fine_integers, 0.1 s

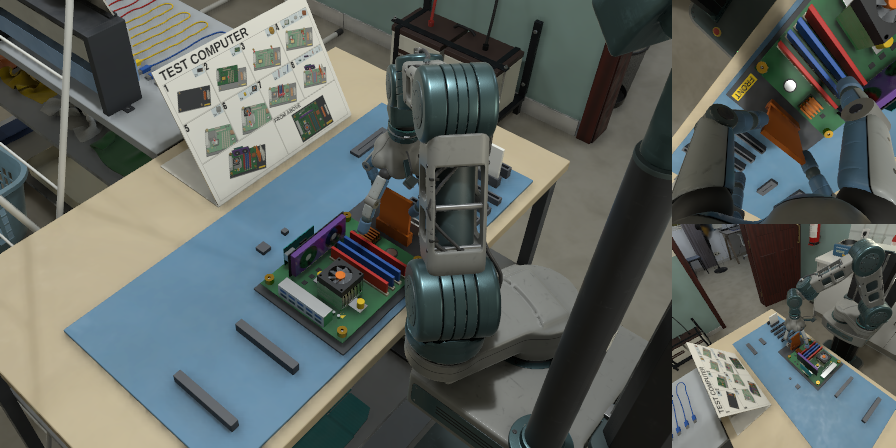R 400 -98 118, 2 0 -100, 100 0 2, 63, tips 0 -40 156, 97 0 156, 0 42 157, -97 0 156. Base. Camera -167 724 1070, 46 -52 -72, -75 -66 1
40014,-9773,11759,22046,22121,211,6286,0,-4018,15623,9735,0,15577,0,4168,15725,-9739,0,15551,0,0,0

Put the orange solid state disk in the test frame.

40017,-9766,10553,22037,22117,213,4813,0,-1110,14515,9725,0,15584,0,-470,13276,-9767,0,15537,-1,3,-1
